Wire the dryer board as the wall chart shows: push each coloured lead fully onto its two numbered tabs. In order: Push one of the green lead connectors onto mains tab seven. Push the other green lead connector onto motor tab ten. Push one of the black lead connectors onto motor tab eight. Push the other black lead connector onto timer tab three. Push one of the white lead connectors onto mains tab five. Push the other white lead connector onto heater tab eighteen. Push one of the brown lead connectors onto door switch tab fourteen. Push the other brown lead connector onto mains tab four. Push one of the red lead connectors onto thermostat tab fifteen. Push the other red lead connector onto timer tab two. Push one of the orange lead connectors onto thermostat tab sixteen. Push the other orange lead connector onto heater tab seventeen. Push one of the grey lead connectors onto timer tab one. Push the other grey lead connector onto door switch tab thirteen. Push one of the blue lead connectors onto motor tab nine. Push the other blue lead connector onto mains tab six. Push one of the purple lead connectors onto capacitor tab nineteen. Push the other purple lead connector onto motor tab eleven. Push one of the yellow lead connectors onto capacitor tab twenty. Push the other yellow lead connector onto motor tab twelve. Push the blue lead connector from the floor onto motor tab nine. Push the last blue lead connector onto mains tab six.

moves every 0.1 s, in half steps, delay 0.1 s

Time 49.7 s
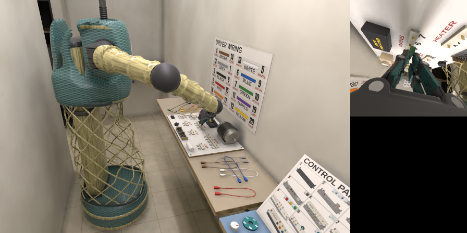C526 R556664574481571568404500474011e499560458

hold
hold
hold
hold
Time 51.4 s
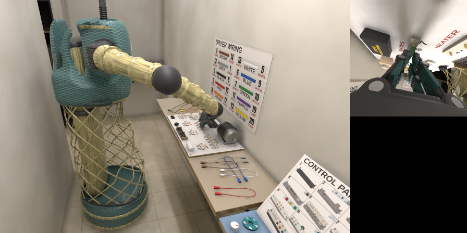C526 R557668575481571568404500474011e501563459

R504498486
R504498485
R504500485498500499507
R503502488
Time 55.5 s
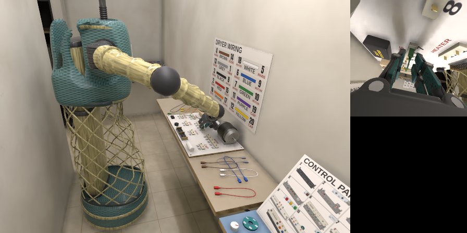C526 R558669571481571568404500474026e499564458

R496486505496494498500
R492468509493486497500
R485442520487472494500
R477424529482456492500
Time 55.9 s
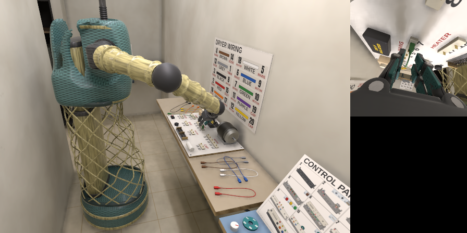C526 R557665572478573564406500467026e500560459

R467432540479440489500
R460454548480428487500
R456476553484422487500
R455490555488420488500
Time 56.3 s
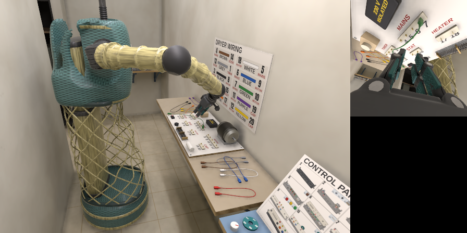C526 R550652581461584539431501428026e510546471

R457500554490420487500
R457504555493420486500
R457504555496420485500
R457504555498420484500
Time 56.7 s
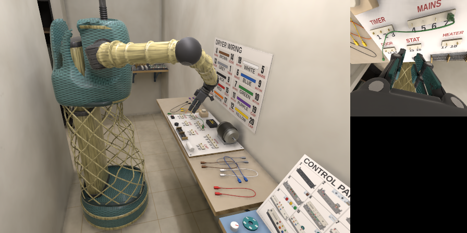C526 R540652592456590508483500401026e522540490

R459504554500420485500
R457504554502420486500e529488584
R459504554506422485500e522492570
R459506554508424486500
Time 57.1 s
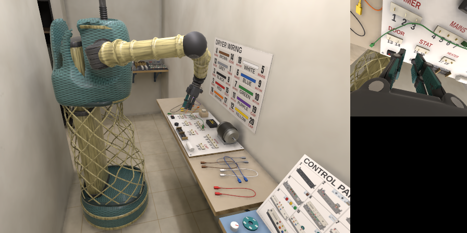C526 R532653604469594486542500409026e529537509

R459504554509422489500
R458504556511422490500
R458504558512422492500
R458504556513422495500
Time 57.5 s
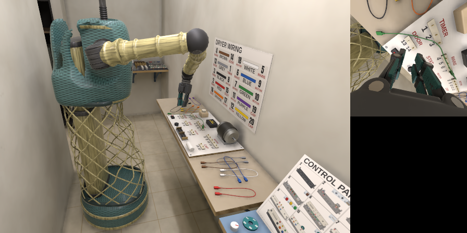C526 R523654616488597480586500449026e533534524

R459506554515422496500
R459510554514422497500
R463518551513422499500e508520536
R467528547512424503500
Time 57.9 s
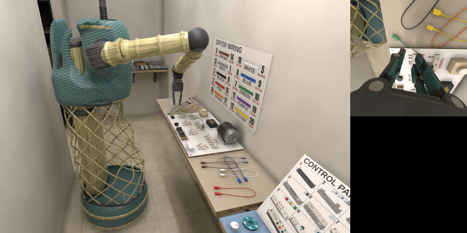C526 R514656628501599487600500506026e535534535

R475546533509430504500
R485562520507440503500
R494556508504458502500
R497540503502474501500
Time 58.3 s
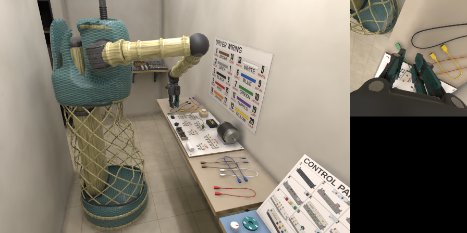C526 R509667635503600495585500552026e537541542

R500520500500488500500
hold
hold
hold
hold
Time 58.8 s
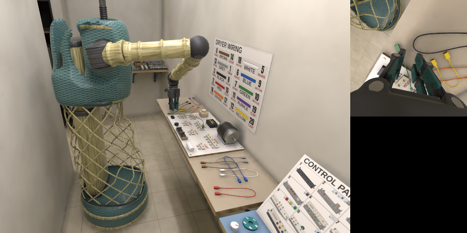C526 R509671635504600495581500559026e537544544

hold
hold
R499500497
hold
R500500500
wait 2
R498498499500494500500
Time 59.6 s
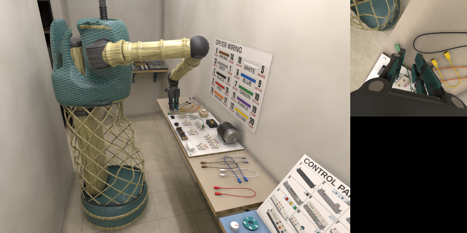C526 R509671634504600495581500559026e537544543

R498498499499484497500
R496500498497470497500
R494500498497456497500
R493498495495446496500e498482514
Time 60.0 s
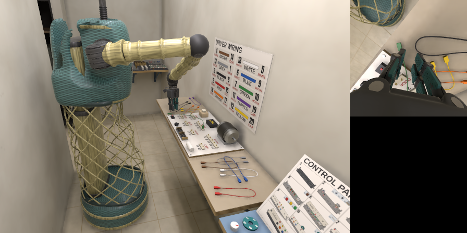C526 R509671634506600495570500572026e537543545

R493498495496438494500
R493498495496436494500
R493496495496436494500
R491498496498442495500
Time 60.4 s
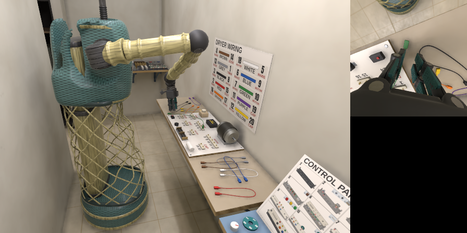C526 R508670633513599496531500595026e536538549

R494498498501450494500
R497498497500466496500
R496498498499480497500e498494504
R498500499500490500500
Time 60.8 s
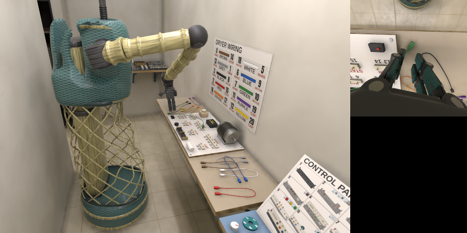C526 R506670632517599501498500600026e535532551

hold
R500500500500500500500
hold
R502502501
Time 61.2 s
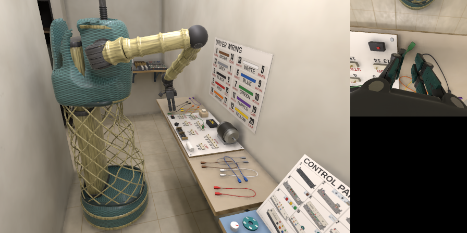C526 R506670632517599501495500600026e535532551

R502520501500498500500
R502538501
R500538500
R500528500
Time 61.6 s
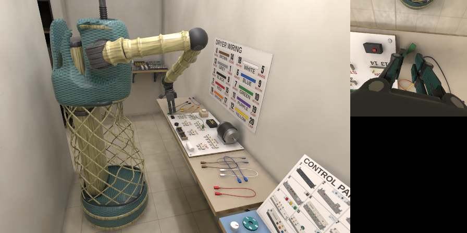C526 R507675632517599501494500600026e536536552

R499518502
R498512499
R500506500
R500504500500500500490
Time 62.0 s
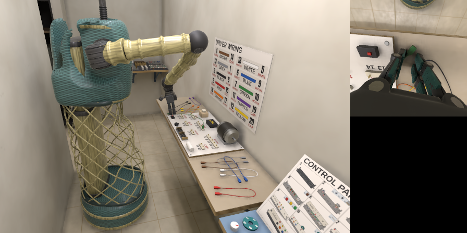C526 R507678632517599501494500600026e537539554

R500504500500500500490
R500504500500500500490
R500504500501500498497
R500504500501500498493
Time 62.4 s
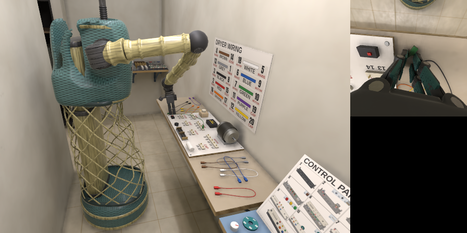C526 R507679632517599501494500600014e537539554

hold
hold
hold
R503496497500506500500
R508486492499514497500
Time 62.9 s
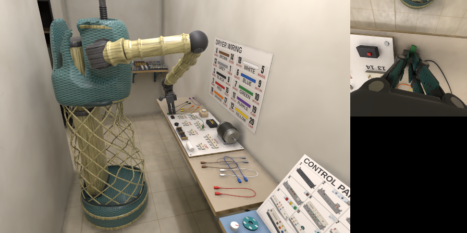C526 R506679632517599501494500600011e537539554

R513468486499528497500e498488475
R516452478499542497500
R521434472500558496500
R528422466500570496500
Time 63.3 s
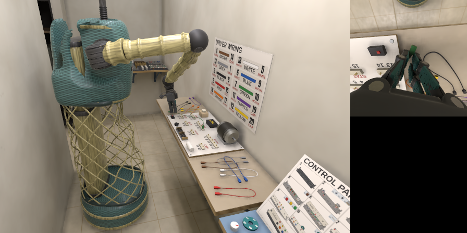C526 R509672629518598497515500599011e536536549

R530418465497576497500
R529414462497578497500e483452449
R530414461495578496500e482452446
R535414454495576496500
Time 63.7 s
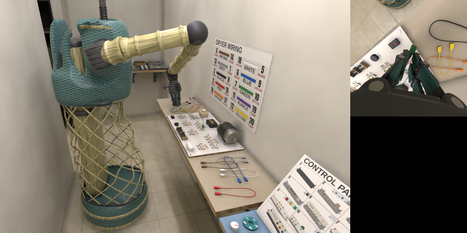C526 R515655622517598486564500576011e533526537

R546416439491570496500
R556422420489562495500
R563438403487540494500
R571458391485518496500
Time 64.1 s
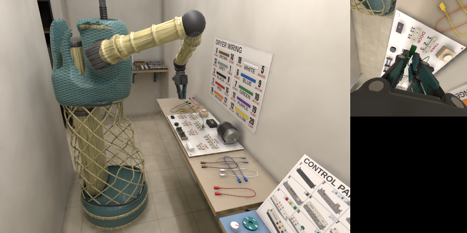C526 R525637608510596474594500534011e527514523

R574470384484506497500e465478424
R576472384483502495500e465482429
R574474384483500495500
R574474384483498495500
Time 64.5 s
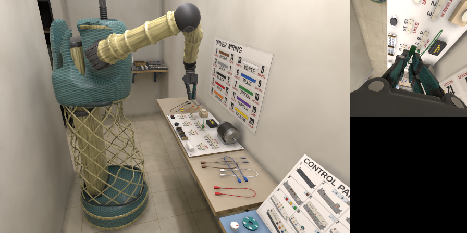C526 R540629584510593464597500525011e519508506

R574474384483498495500
R573474386483500495500
R574474384482500497500
R576474384483500495500e472494458
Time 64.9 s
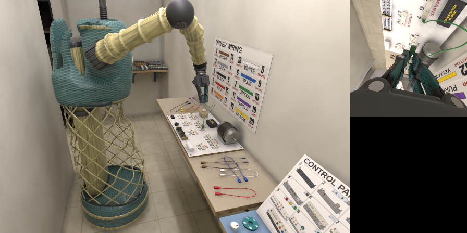C526 R556624559513587453597500526011e511504494

R576474384483498495500e474498458
R570480387483498495500
R560512395479500493500
R544552412476500494500
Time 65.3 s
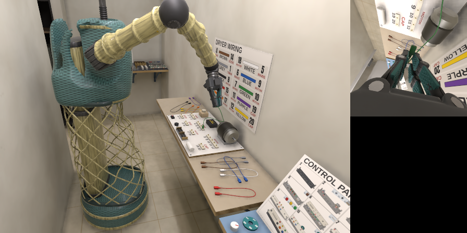C526 R571619534515581444597500526011e505504485

R516594452476498494500
R491622492479498493500e560564548
R475632513483498495500e567578557
R472626519485498496500e562582557
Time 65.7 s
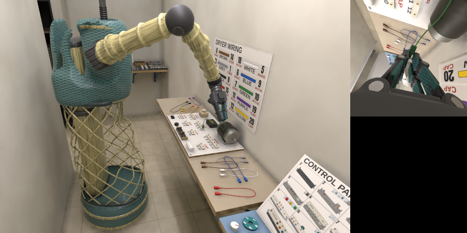C526 R575637522518571432597500525011e513513491

R477604523491498496500
R482586527494498498500
R490554524
R493532517
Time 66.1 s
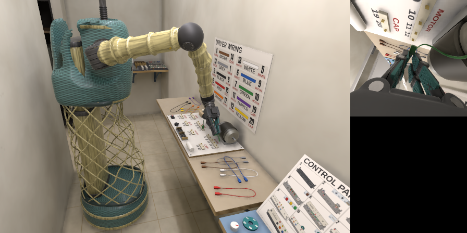C526 R571660526520564426597500526011e524528502

R496512509
hold
R500500500
hold
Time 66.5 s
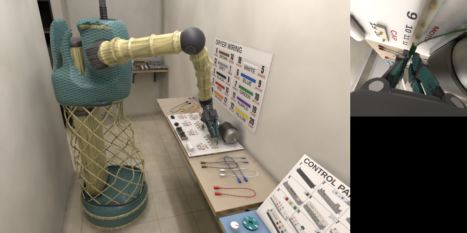C526 R570664529520564426596500526011e526532505

R500502500
R500510504
R499520506
R499518508
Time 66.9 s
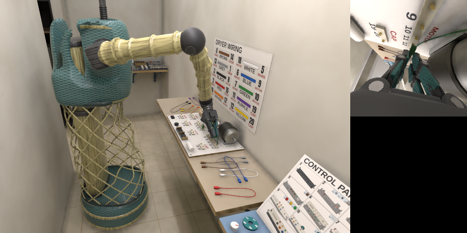C526 R570665529520565426596500526011e527532505

R499510506
R498504506
R499502508
R497500512
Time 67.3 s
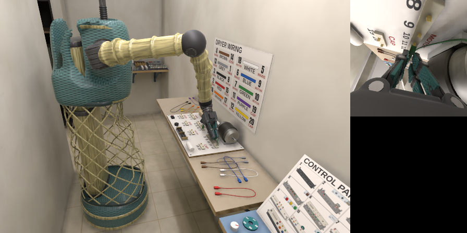C526 R570668530520564426596500526011e528535506

R496498514
R496498515
R495498517
R496500515
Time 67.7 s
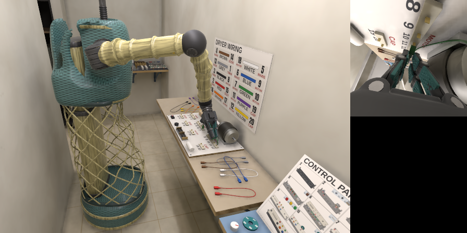C526 R569667531521564426597500526012e528534508

R496502514
R497502512
R497502512
hold
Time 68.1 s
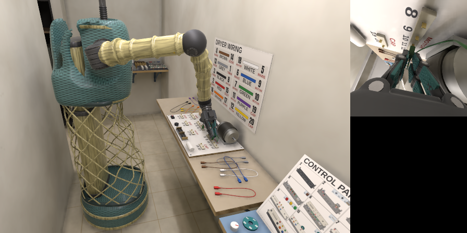C526 R569667533520564426596500526012e529534509

R498502506502500501500
hold
hold
R498502504502500501494
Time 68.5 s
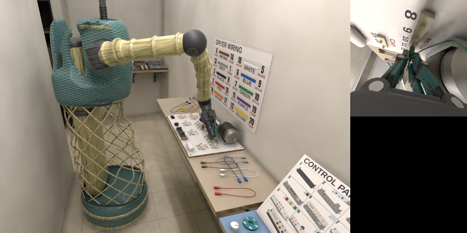C526 R569667534520564426597500526011e529534509

R498502504502500501494
R498502504502500501494
hold
R498504504
R498510504
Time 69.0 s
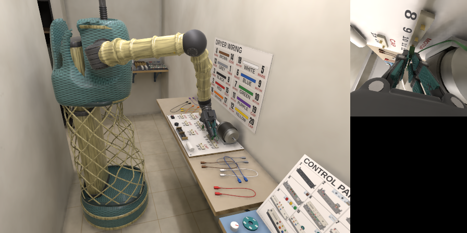C526 R569667534520564426597500526011e529534509

R499514502
R499516502
R500520500
R500520500
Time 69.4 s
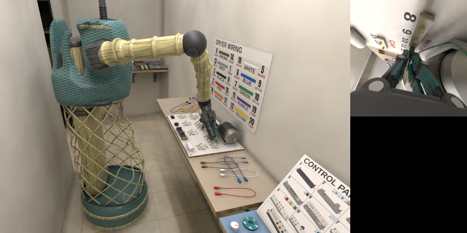C526 R569668534520564425597500526011e529535510

R501520498
R501526498
R502530496
R503502499502500501500
